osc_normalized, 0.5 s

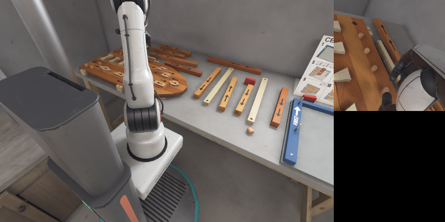R 542 431 921, 1 -1 -100, 77 64 0, 16, tips 24 40 155, 24 93 157, 9 62 105, -14 57 94, -30 55 85. Base. Camera -234 -299 1409, 60 41 -69, 55 -83 -1

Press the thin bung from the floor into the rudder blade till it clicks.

[0.006, -0.013, 0.083, -0.337, -0.275, 0.000, 0.76, 0.000, 0.000, 0.000, 0.000, 0.000, 0.000, 0.000, 0.000, 0.000, 0.000, 0.000, 0.000, 0.000, 0.000, 0.000, 0.000, 0.000, 0.000]
